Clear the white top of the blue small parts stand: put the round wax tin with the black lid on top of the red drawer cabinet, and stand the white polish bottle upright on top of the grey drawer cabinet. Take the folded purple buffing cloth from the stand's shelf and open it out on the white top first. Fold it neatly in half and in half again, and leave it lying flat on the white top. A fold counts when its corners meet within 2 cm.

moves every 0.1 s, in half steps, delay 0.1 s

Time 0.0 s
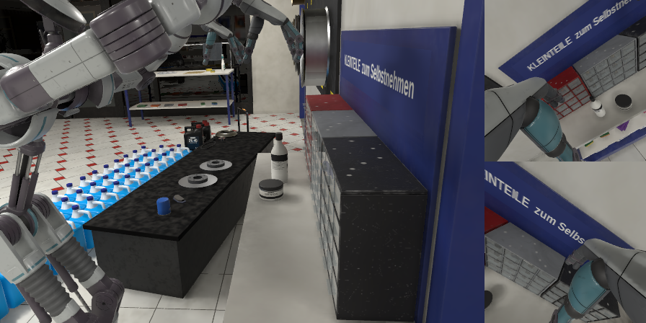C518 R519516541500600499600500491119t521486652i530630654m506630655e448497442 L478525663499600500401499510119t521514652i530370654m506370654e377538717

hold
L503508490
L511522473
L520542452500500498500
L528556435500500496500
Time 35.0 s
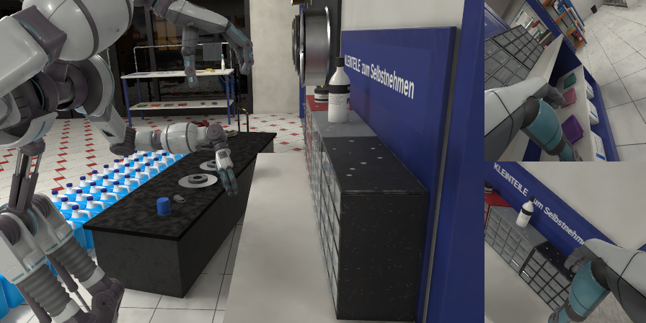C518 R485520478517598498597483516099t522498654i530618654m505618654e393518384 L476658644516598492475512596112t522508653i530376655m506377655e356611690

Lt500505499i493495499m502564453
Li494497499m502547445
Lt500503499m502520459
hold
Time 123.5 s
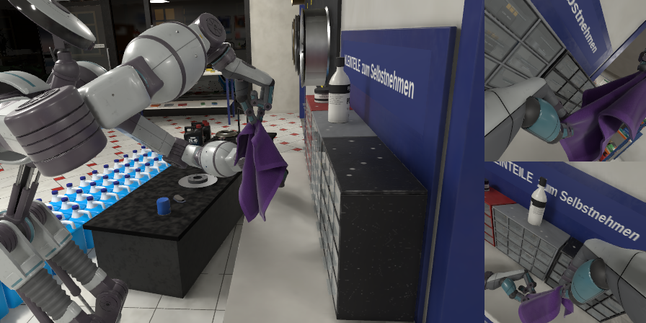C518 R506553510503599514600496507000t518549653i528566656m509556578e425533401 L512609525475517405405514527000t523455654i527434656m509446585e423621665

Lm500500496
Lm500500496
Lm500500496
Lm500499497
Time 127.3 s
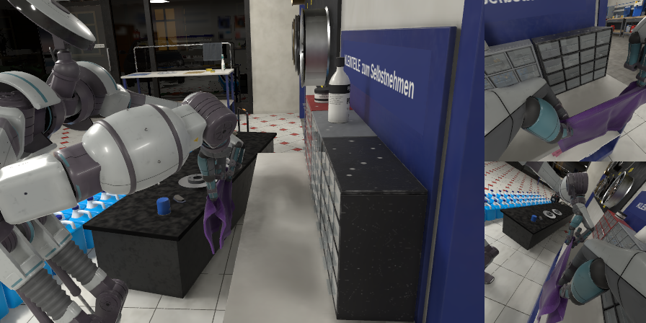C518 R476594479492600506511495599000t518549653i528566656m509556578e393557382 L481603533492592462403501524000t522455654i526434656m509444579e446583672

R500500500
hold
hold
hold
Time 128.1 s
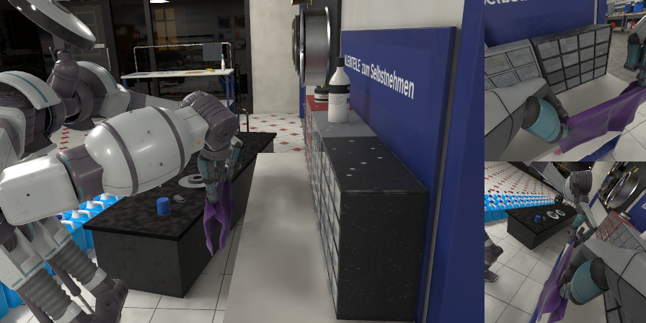C518 R476595479492600505511496599000t518549653i528566656m509556578e393557382 L481603533491593463403501524000t522455654i526434656m509444579e446583672

hold
hold
hold
hold
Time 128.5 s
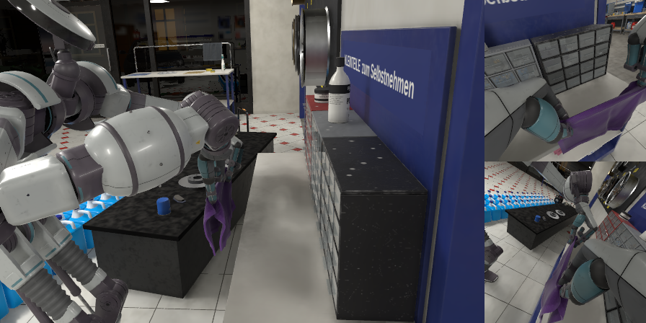C518 R476595479492600505511496599000t518549653i528566656m509556578e393557382 L481603533491593463403501524000t522455654i526434656m509444579e446583672

hold
hold
hold
hold
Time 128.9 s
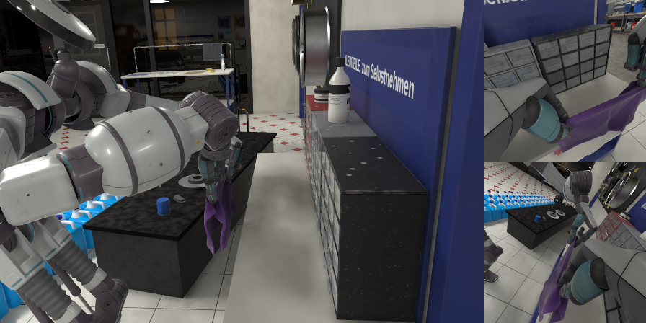C518 R476595479492600505511496599000t518549653i528566656m509556578e393557382 L481603533491593463403501524000t522455654i526434656m509444579e446583672

hold
hold
hold
hold
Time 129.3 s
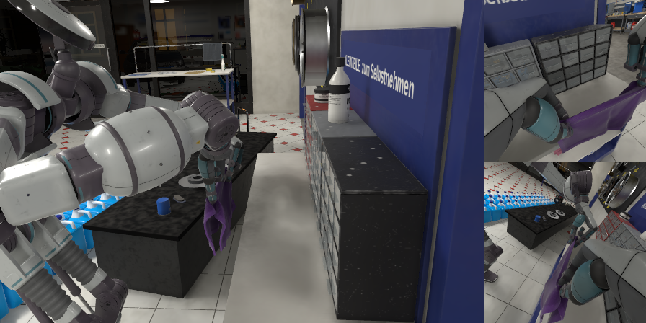C518 R476595479492600505511496599000t518549653i528566656m509556578e393557382 L481603533491593463403501524000t522455654i526434656m509444579e446583672

hold
hold
hold
hold
hold
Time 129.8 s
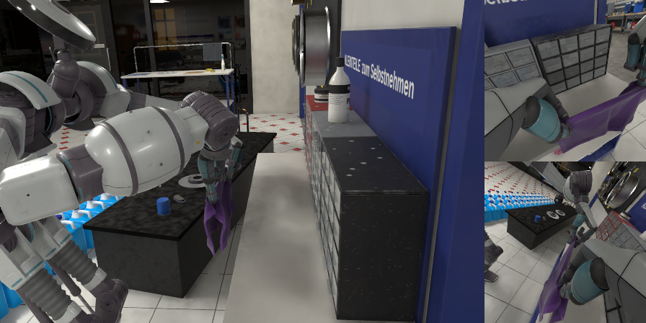C518 R476595479492600505511496599000t518549653i528566656m509556578e393557382 L481603533491593463403501524000t522455654i526434656m509444579e446583672

hold
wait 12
R488518501e487498494 L494518501498500500500
R475540503500498500500e479500491 L488536501496500502500
R473562505500498498500 L486556500
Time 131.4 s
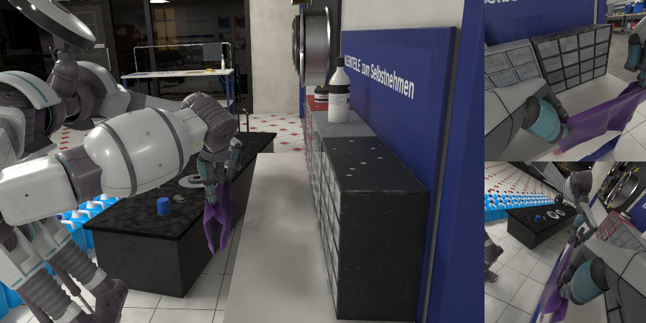C518 R473598479491600505510496599000t518549653i528566656m509556578e391557382 L480606533491592462403501524000t522455654i526434656m509444579e444585673

R484572502 L492566501496502502500
R500582500500500496500 L502572500
R514582498500500496500 L510574501e477528507
R533576496499500494500 L522570499e486522500
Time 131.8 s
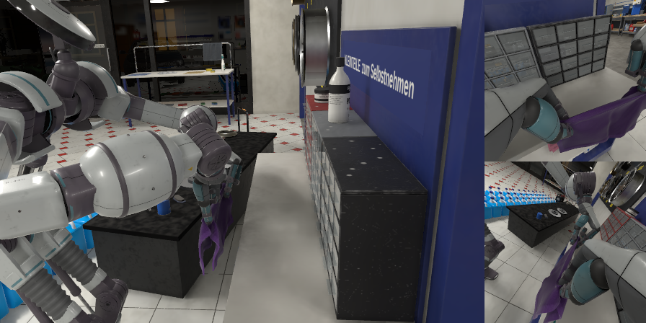C518 R473615480494600505510495599000t518549653i528566656m509556578e389562381 L480622533490591460403500525000t522455654i526434656m509444579e439591674

R547566494499500494500 L532564498502500502500
R561554493499500492500 L545554497502500504500
R569544492499500492500e540518521 L557546495503498506500
R578532491497500490500 L565534494503498506500
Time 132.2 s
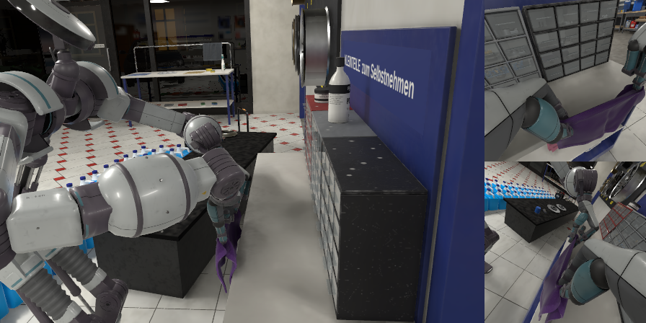C518 R484625479498600505510495599000t518549653i528566656m509556578e395567385 L488632532488592462403497525000t522455654i526434656m509444579e440595672

R580528491497500490500 L569526492503500506500
R577528493499500490500 L569520494503500506500
R575526493499500490500 L571518494505500507500e532490470
R576524491497500490500 L571514494505500509500
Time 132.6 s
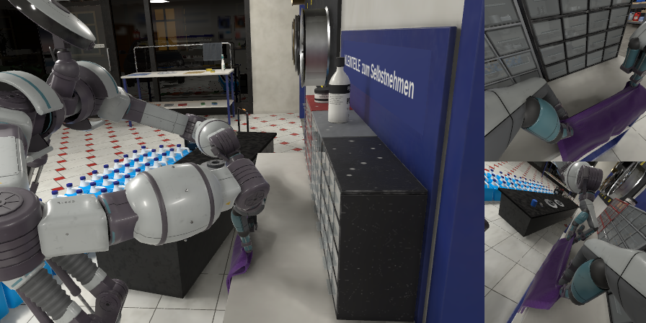C518 R500631477504600505509495599000t518549653i528566656m509556578e404571390 L502637531483592464403491525000t522455654i526434656m509444579e445594666

R574524491497500490500e541510525 L569512492503500508500
R573520493497500490500e537508525 L567508494503500506500
R571518492499500490500e537510527 L565506494503500506500
R571518492499500488500 L567504494505500507500
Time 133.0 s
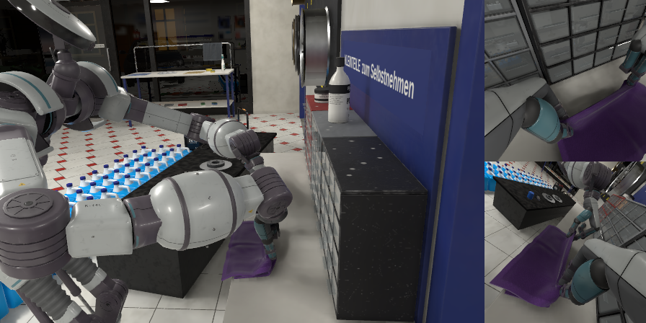C518 R515635476510599504509495599000t518549653i528566656m509556578e412573396 L515639530477592467404485525000t522455654i526434656m509444579e451592659

R567520492497500488500 L565506492505500509500
R561518491497500490500 L557504493503500506500
R551512494497500492500 L545504497502500504500
R529508497 L524502499
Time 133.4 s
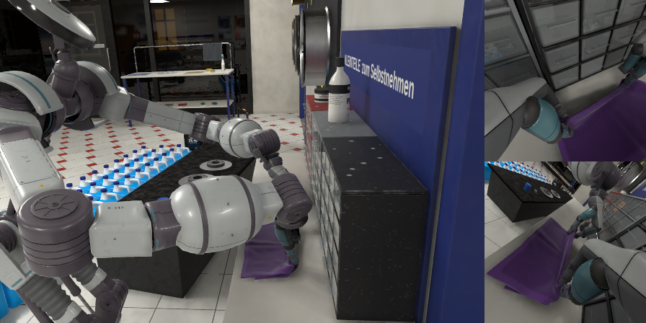C518 R529639474517599503508496600000t518549653i528566656m509556578e419577401 L527640528472591469405479525000t522455654i526434656m509444579e456591651

hold
hold
hold
L500498502
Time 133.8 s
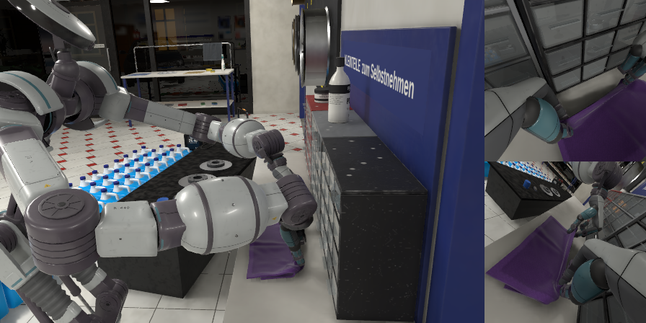C518 R529639474517598503508496600000t518549653i528566656m509556578e420577402 L527640528473591469405480524000t522455654i526434656m509444579e457591650

R500498500
R498484500500500502500 L502492502502500502500
R498468502502502504500e502482496 L500486500
R496458503502502504500e503476494 L502482500502502502500
